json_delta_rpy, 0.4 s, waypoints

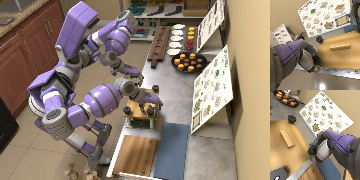R 543 -162 135, 1 -1 -100, 87 50 1, 43, tips 15 18 124, 24 76 125, 7 76 125, -10 40 66. L 421 13 134, 1 0 -100, -87 -50 0, 43, tips 15 -18 124, 24 -76 125, 6 -76 125, -10 -40 66. Base. Camera 727 -914 936, -24 72 -65, 97 23 -10

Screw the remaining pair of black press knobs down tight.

{"right": {"position": {"x": 0.0, "y": 0.4, "z": -0.4}, "rotation": {"roll": 0.2, "pitch": 0.3, "yaw": 1.0}, "grip": 0.42, "thumb": {"thumb_x": 0.1, "thumb_y": 2.5, "thumb_z": 0.0}, "index": {"index_x": 0.0, "index_y": -3.0, "index_z": 0.0}, "middle": {"middle_x": 0.0, "middle_y": -3.0, "middle_z": 0.0}, "ring": {"ring_x": 0.0, "ring_y": 0.0, "ring_z": 0.2}}, "left": {"position": {"x": -0.4, "y": 0.6, "z": 0.7}, "rotation": {"roll": 0.2, "pitch": 0.1, "yaw": -0.4}, "grip": 0.42, "thumb": {"thumb_x": -0.1, "thumb_y": -2.5, "thumb_z": 0.0}, "index": {"index_x": 0.0, "index_y": 3.0, "index_z": 0.0}, "middle": {"middle_x": 0.0, "middle_y": 2.5, "middle_z": 0.0}, "ring": {"ring_x": -0.1, "ring_y": 0.1, "ring_z": -0.6}}, "base": {"forward": 0.0, "left": 0.2, "turn_left": 0.0}}
